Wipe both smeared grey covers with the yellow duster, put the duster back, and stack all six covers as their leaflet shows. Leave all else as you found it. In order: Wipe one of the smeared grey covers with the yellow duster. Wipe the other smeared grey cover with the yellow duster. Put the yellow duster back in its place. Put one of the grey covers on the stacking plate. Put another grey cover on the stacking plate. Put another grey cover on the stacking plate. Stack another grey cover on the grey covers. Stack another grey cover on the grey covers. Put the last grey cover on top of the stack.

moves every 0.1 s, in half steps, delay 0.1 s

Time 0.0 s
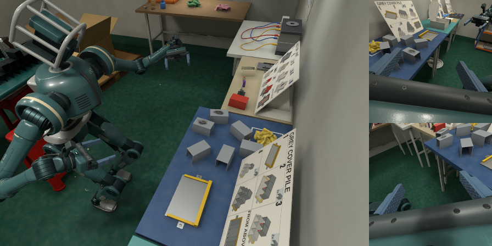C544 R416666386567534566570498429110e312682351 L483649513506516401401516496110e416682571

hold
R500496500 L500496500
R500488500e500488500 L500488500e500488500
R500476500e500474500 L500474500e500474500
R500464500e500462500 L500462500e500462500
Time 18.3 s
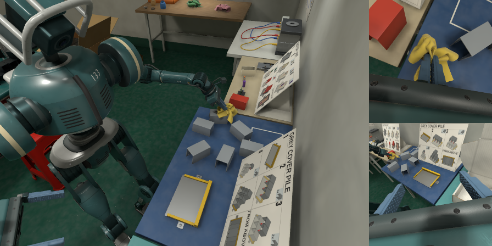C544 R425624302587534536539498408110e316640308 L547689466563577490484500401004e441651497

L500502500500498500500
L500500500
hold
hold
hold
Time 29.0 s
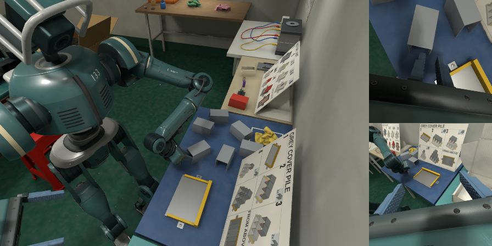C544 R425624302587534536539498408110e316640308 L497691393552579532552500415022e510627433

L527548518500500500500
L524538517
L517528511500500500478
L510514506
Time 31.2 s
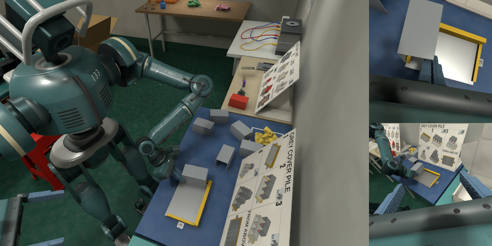C544 R425624302587534536539498408110e316640308 L491693364559579482471500404002e510621420

hold
hold
L497508499
L497518499
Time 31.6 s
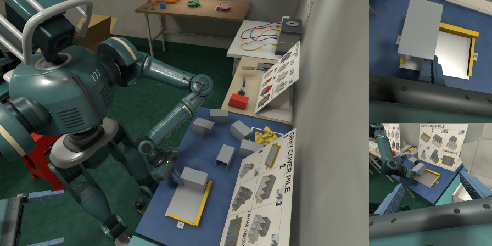C544 R425624302587534536539498408110e316640308 L490692362558579478465499406002e510620420

L499530498502500499500e495510489
L502534499
L503530501
L505520504
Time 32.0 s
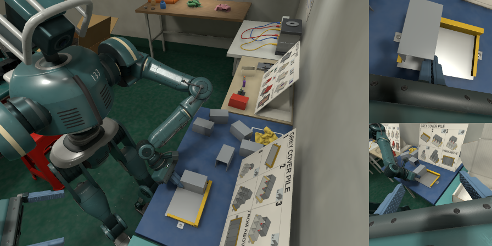C544 R425624302587534536539498408110e316640308 L490698362558579478465500406002e509623418

L505508504
hold
hold
hold
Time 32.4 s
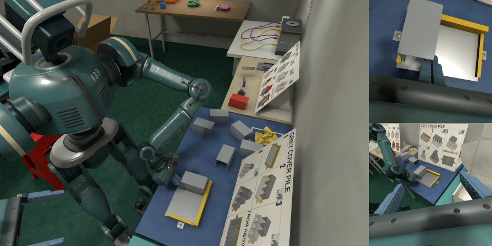C544 R425624302587534536539498408110e316640308 L490700362558579478465500406002e509624418

L500500500
hold
hold
hold
L500500500500500500515
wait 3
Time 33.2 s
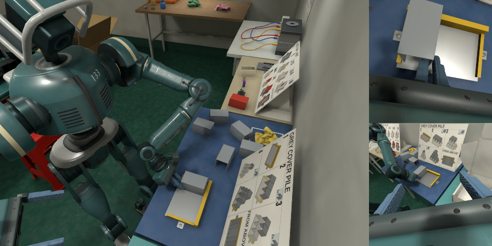C544 R425624302587534536539498408110e316640308 L490700362558579479465501406014e509624418

L498498501
L492490506
L481476512
L467456515
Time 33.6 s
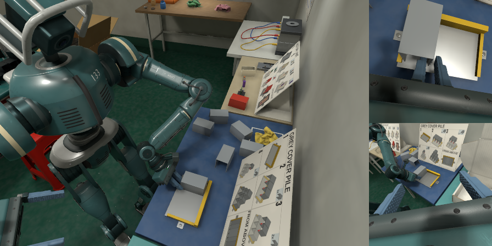C544 R425624302587534536539498408110e316640308 L490699363558579479465501406017e509624418

L463446516498498501540
L472452521499494503540
L496464531504484507540
L526474547505470515540e518478549
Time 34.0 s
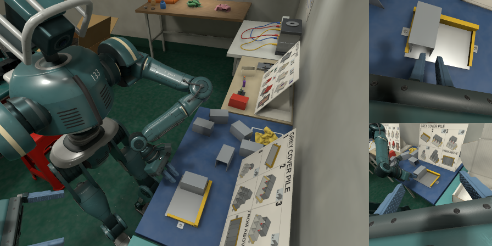C544 R425624302587534536539498408110e316640308 L483689366558579479466500406025e510622419

L552480563506456524540e524468582
L568480576504446529540e522466610
L574482579502442530540e514464621
L578484577499444530540
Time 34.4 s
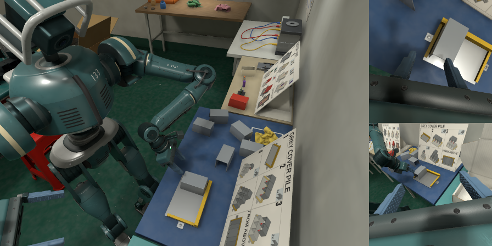C544 R425624302587534536539498408110e316640308 L492684379548588498495500400061e514616434

L581486571495444530540
L585490565492446529500
L588496558490448525500
L593500554489450523500
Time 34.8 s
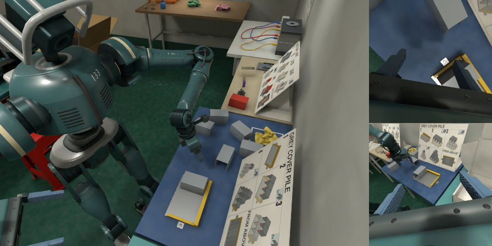C544 R425624302587534536539498408110e316640308 L509681394525596510536500407097e512610459

L593502547489452522500
L595502546485452519500
L597502545482452518500
L596502543481452516500e489492523
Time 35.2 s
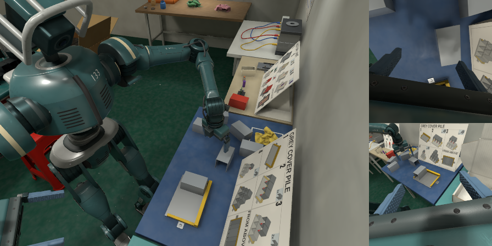C544 R425624302587534536539498408110e316640308 L528681404506600506567500426110e508608471

L600500537480454514500e498494505
L603500526483460511500
L601500514486468507500
L598502502489476505500
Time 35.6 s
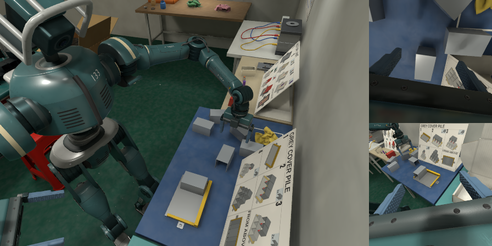C544 R425624302587534536539498408110e316640308 L549681412495600492587501452110e507608473

L586502492493484504500
L561502487496492502500
L533500490
L513500495
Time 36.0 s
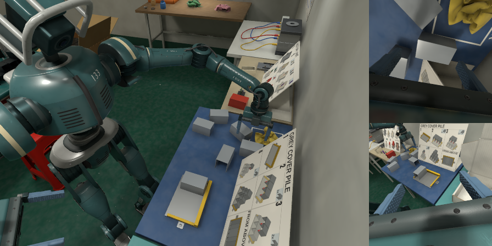C544 R425624302587534536539498408110e316640308 L567681411493599485593501463110e511610461

L504500498501500497500
L500500500
hold
L499502498500500500500
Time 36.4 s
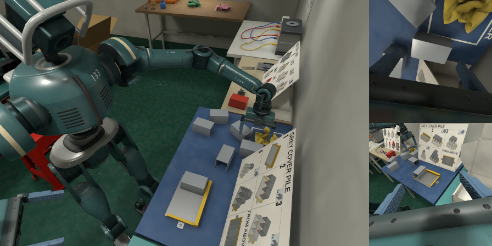C544 R425624302587534536539498408110e316640308 L569681411494599485593500463110e512611460

L499512494498500501500
L498526487495502503500
L495540482492502502500
L494548479492502502500
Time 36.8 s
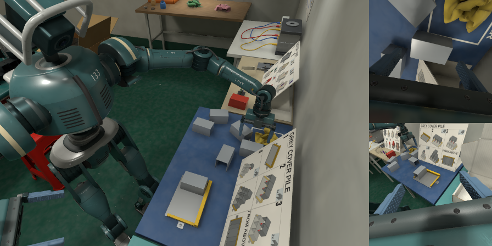C544 R425624302587534536539498408110e316640308 L569684409493598484593500463110e512612459

L493550481494502501500
L494546488
L495536491
L498526496500500500476
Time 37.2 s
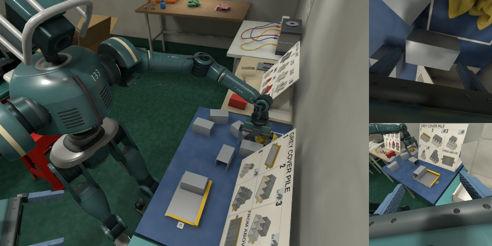C544 R425624302587534536539498408110e316640308 L568694406492598479592500462110e512617455

L499514498
hold
L500500500
hold
